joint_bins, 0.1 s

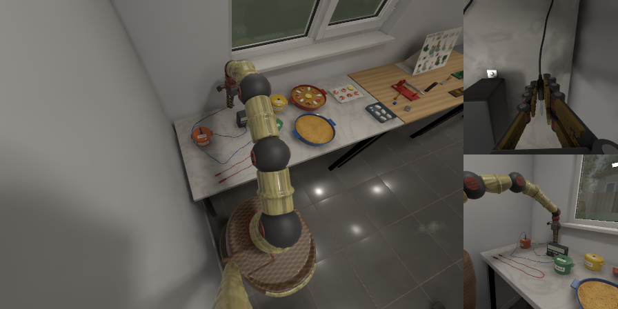R joints 12 56 8 54 2 57 76, 837 -166 97, 9 0 -100, 100 2 9, 10. Torso joints 272. Camera 46 164 887, 46 -20 -87, -39 -92 0

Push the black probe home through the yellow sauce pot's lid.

134 116 133 139 139 114 126 1 128
